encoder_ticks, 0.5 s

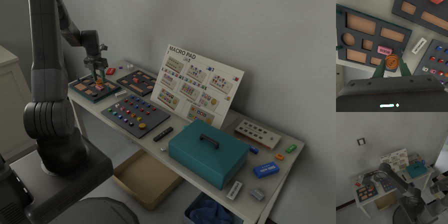R joints -50 49 82 0 50 27, 454 364 92, 0 -1 -100, 40 -92 1, 38. Torso joints 450. Base. Camera -116 -669 759, 57 54 -62, 68 -73 -1
1482,2608,2976,2045,2614,2351,38,450,0,0,2048

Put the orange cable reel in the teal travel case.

1406,2718,2768,2049,2709,2482,29,450,0,0,2048
